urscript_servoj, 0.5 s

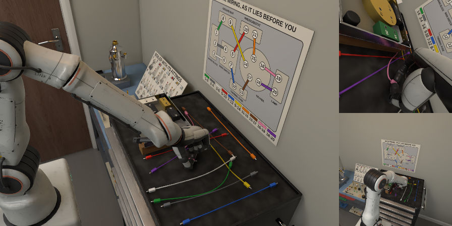R joints 16 8 125 62 29 -132, 608 -67 1, 26 -23 -94, 73 68 3, 0, tips 25 53 154, 26 79 156, 9 64 89, -14 61 80, -31 59 72. Torso joints 527. Base. Camera 238 -651 740, 34 72 -60, 91 -42 0
servoj([0.2790, 0.1394, 2.1867, 1.0851, 0.5032, -2.3092])
rq_move(255)
set_thumb([0.025, 0.053, 0.154])
set_index([0.026, 0.079, 0.156])
set_middle([0.009, 0.064, 0.089])
set_ring([-0.014, 0.061, 0.080])
set_little([-0.031, 0.059, 0.072])
set_torso([0.527])
set_base([0.000, 0.000, 0.0000])

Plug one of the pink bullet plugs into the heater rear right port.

servoj([0.2784, 0.1431, 2.1866, 1.0896, 0.5037, -2.3153])
rq_move(252)
set_thumb([0.025, 0.049, 0.155])
set_index([0.025, 0.083, 0.156])
set_ring([-0.015, 0.061, 0.080])
set_little([-0.031, 0.059, 0.073])
set_base([0.000, 0.000, 0.0003])
